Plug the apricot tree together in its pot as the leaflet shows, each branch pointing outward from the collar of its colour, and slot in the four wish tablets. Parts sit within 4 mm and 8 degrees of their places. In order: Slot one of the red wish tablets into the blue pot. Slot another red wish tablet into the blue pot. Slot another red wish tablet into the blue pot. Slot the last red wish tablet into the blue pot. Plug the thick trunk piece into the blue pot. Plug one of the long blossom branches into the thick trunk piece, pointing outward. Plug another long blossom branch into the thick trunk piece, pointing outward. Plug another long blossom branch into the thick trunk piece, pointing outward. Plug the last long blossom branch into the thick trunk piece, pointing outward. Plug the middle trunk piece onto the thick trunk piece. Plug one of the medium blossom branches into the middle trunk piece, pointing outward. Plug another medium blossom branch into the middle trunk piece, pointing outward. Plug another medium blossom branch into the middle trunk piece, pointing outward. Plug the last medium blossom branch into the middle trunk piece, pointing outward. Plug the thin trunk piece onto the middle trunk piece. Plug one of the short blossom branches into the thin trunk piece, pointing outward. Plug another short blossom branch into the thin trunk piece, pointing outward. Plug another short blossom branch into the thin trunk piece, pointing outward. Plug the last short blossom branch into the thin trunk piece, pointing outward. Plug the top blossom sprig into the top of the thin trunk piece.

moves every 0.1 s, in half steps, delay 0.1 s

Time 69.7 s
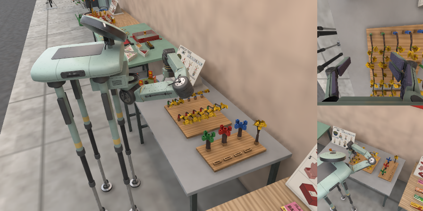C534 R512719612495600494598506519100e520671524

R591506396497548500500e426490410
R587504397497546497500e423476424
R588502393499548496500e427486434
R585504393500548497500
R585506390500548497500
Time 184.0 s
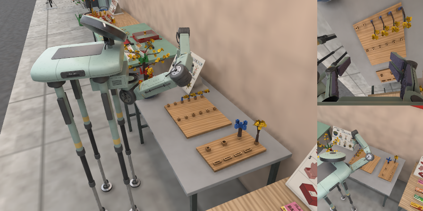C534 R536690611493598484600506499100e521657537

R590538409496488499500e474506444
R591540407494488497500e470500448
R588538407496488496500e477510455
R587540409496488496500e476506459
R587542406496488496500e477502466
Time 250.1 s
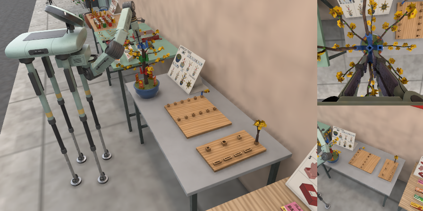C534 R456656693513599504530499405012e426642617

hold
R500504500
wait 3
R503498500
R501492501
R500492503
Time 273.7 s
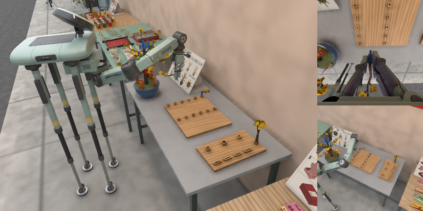C534 R521698612483598494532500405012e453661576

R505620432492498526500e516534498
R505622429489498526500e520530505
R502622432489498526500e524534510
R501616436490498524500e527530518
R499612441492498523500e528540520
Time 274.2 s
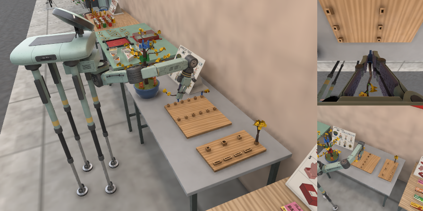C534 R521729595460591486533501406012e459670578

R499602446492498520500e527536524
R501578465493498513500e520528520
R501548482
R501522493
hold
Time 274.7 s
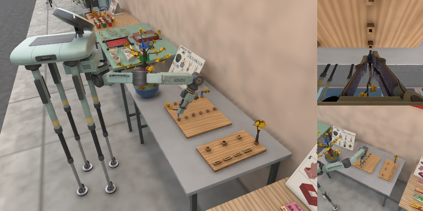C534 R521747586451585482534500406012e464677582

R500500500500500500500
hold
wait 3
R499504501508496489500
R497506503515494479500
R497504500514496483500
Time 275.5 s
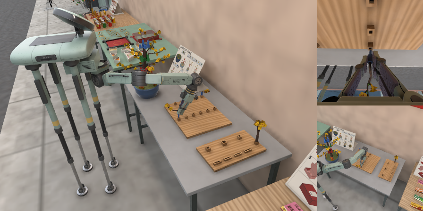C534 R521748587458589485537502407012e460675577

R500502500
R501506501
R501506501
R500506500
R500506500
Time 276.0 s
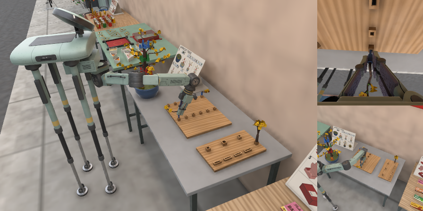C534 R521749587460591488537504407012e459676576

hold
R500502500
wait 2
R500508500
R501514501
R500520503
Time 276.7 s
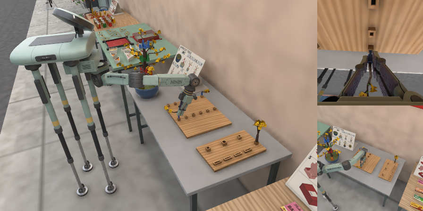C534 R521751587460591487537503407012e459676576

R500518503
R500514503501500499500
R501510501
R501506501
hold
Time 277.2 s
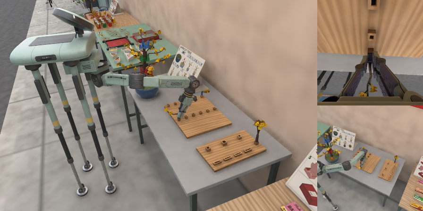C534 R521754587460591487537503407012e459678575

hold
hold
R500500503501500499518
hold
hold
hold
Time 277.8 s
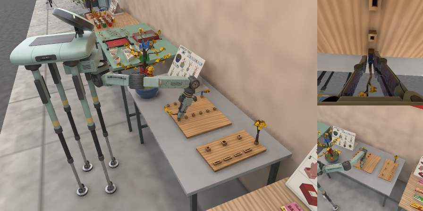C534 R521754587461591488537504407023e459678575

hold
hold
R500496500
R500486500
R500474500
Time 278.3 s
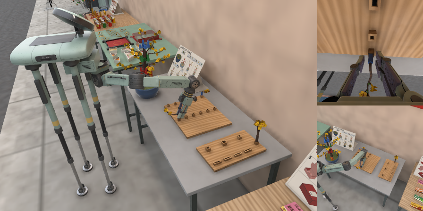C534 R521753587461591488537504407030e459677575

R500464500
R507458496501500496500
R517454489504500487500
R539458471512502467500
R570466451521504445500
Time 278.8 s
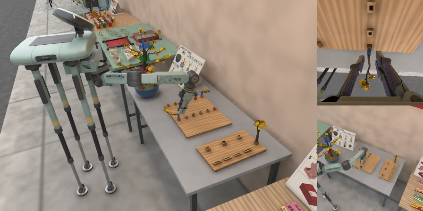C534 R525742585471595492538503407030e455672573

R591472435525506426500
R600476432526506419500
R587478440523504428500
R563484455518504447500
R535492476508502469500
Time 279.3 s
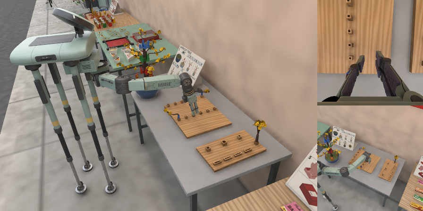C534 R546736570528595511535501406030e439676558

R515498490
R504500499501500496500
R501500499501500499500
hold
R500500500
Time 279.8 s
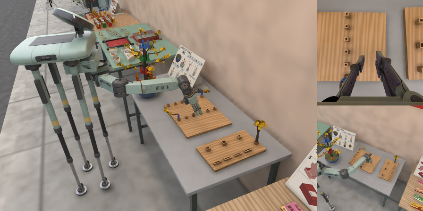C534 R548736569534593512534500406030e437677557

B496502500
B487509500
B473517500
B461525500
B453530500
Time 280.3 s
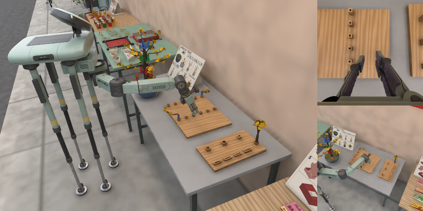C534 R538736574533593513534500406030e427677562

B452530500
B456528500
B466521500
B479514500
hold
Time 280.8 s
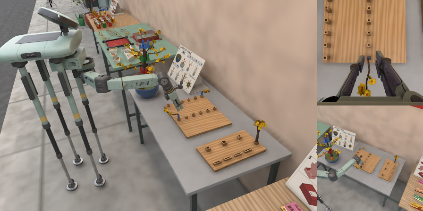C534 R517735586534593512534500406030e407677573

hold
hold
hold
hold
hold
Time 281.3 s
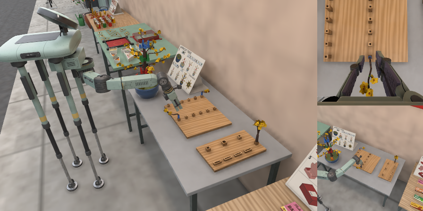C534 R518736586534593512534500406030e407677573

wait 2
R501512499
R504524499
R504532499
R501528499
R500518500
